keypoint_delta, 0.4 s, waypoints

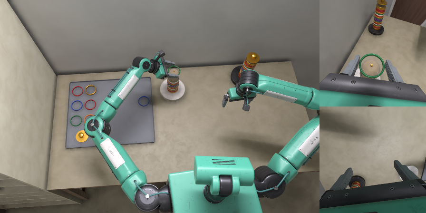R 359 1210 566, 0 100 0, -99 0 -15, 110. L 74 1284 792, 79 58 20, 24 0 -97, 67. Base. Camera 2281, 0 91 41, 100 0 0

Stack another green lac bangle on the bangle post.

R500500500 L500555500496501511502501489 B500500500
